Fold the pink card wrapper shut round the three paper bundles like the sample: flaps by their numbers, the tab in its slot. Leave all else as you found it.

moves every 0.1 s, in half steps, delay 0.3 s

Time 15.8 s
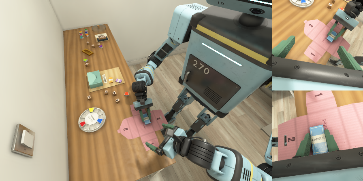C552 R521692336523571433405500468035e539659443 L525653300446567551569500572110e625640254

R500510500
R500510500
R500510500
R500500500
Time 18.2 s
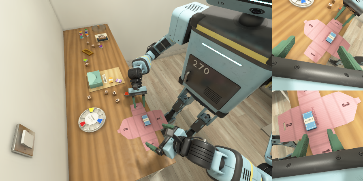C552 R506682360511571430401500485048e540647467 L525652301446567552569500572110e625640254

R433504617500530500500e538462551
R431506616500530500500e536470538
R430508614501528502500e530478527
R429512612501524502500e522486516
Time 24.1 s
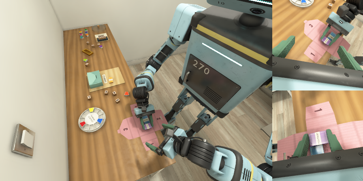C552 R523692321523571434405500467044e536660430 L525653300446567551569500572110e625640254

R502504499
hold
hold
hold
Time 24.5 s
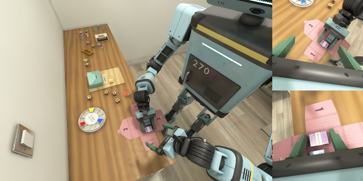C552 R523694320523571434405500468057e536661429 L525652300446567551569500572110e625640254

R484474522
R467448549500500500497
R447448577498502501500
R436462595499502498497e480470580
R430474604499502498500e485466584
R429482605500504500497e488460584
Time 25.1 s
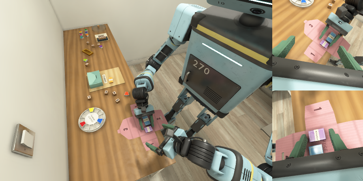C552 R519687327522571433405500468054e532657437 L525652300446567552569500572110e625640254

R427488606500504500500e492456580
R427490606500504500500e495456574
R427494606497504500500e499456566
R429498605499504498500e500460557
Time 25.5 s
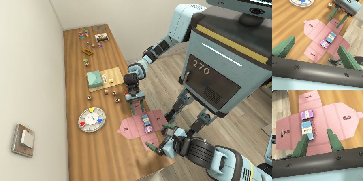C552 R504682349521571433404500471048e530649455 L525652300446567552569500572110e625640254

R427498606500504500500e500462547
R430504607500504500497
R427502606500504500500
R429506605500504500500
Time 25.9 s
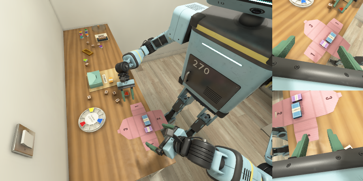C552 R488681372519570431404500474048e530640468 L525652300446567552569500572110e625640254

R429508605500504500500
R429510605500504500500
R427512604500504500500
R428514601500504500500
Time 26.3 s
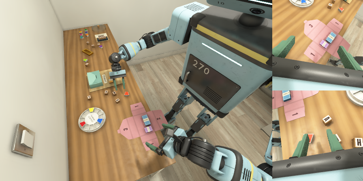C552 R472682395517570431403500477045e528634473 L525652300446567552569500572110e625640254

R438522584
R452526563
R474518532
R492508509
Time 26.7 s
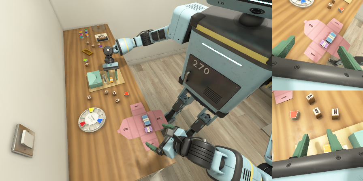C552 R456685418515569430402500479045e521630470 L525652300446567551569500572110e625640254

hold
hold
R505514496500500500500
R506528495
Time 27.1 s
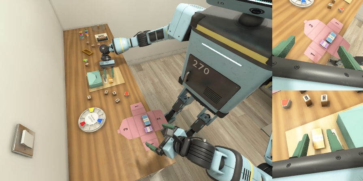C552 R451688424515570430402500479045e518630467 L525652300446567551569500572110e625640254

R505530494
R502522496
R502514499
hold
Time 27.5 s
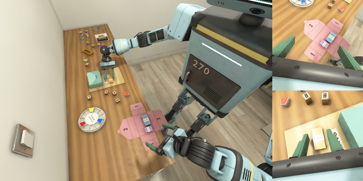C552 R452692423515570430402500479045e518632465 L525653300446567551569500572110e625640254

R500500500
R500500500500500500497
hold
R500500500500500500497
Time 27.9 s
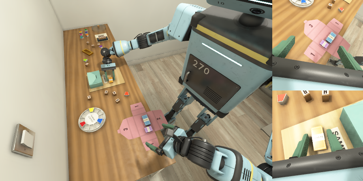C552 R453694423515570430402500479045e518633464 L525652300446567551569500572110e625640254

hold
R500500500500500500497
hold
R500500500500500500497
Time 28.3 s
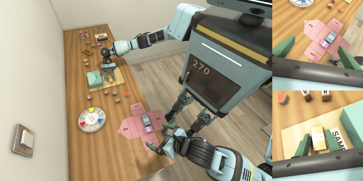C552 R453694423515570430402500479039e518633464 L525652300446567552569500572110e625640254

hold
R500500500500500500497
hold
R500500500500500500497
